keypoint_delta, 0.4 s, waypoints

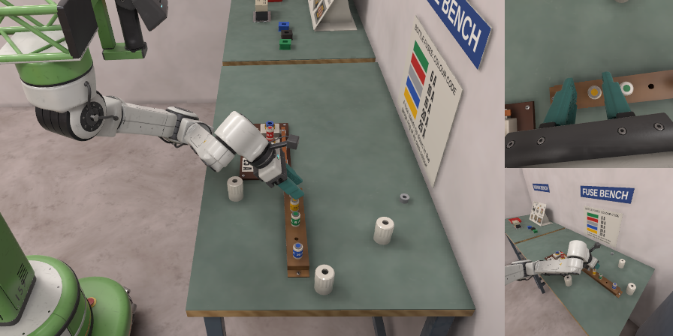R 80 776 824, 61 79 1, 1 1 -100, 37. Base. Camera 871, -2 65 76, 100 4 0

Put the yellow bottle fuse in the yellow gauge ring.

R501548498501499498500498498
